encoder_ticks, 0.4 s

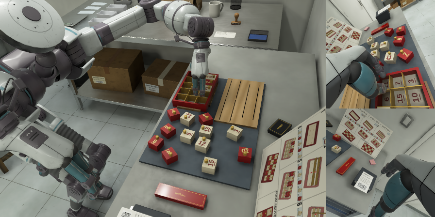R joints 140 81 -63 119 -91 96 -142, 590 -416 284, -1 0 -100, 100 0 -1, 119, tips 21 -14 152, 30 130 154, 6 130 155. L joints 140 61 -94 106 114 -63 -29, 713 221 93, 1 3 -100, -34 94 2, 15, tips 21 -40 153, 33 -75 154, 9 -75 154. Torso joints 267. Base. Camera 957 -644 765, -33 69 -65, 93 36 -9
3638,2966,1335,3407,1011,3135,431,119,21,-14,152,30,130,154,6,130,155,3639,2747,980,3253,3341,1328,1720,15,21,-40,153,33,-75,154,9,-75,154,267,0,0,2048

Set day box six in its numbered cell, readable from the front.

3635,2968,1333,3409,1009,3130,431,119,21,-14,152,30,130,154,6,130,155,3645,2665,971,3329,3274,1395,1898,15,21,-41,153,33,-76,155,9,-75,154,270,0,0,2048
